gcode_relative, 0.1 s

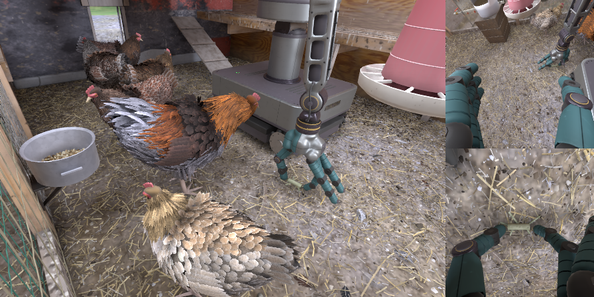R 426 -371 32, 3 1 -100, 98 19 3, 73, tips 0 -52 232, 37 164 207, 0 49 234, -37 164 207. L 618 36 582, 26 -75 -61, -96 -14 -23, 202, tips 0 120 232, 37 -117 234, 0 -117 234, -37 -117 234. Camera 806 -1110 675, -63 55 -55, 64 77 4

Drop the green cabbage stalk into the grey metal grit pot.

T1 G91 G1 X0.5 Y-0.2 Z-0.5 A0.0 B0.0 C0.0 S72.6
T2 G91 G1 X0.0 Y0.1 Z0.0
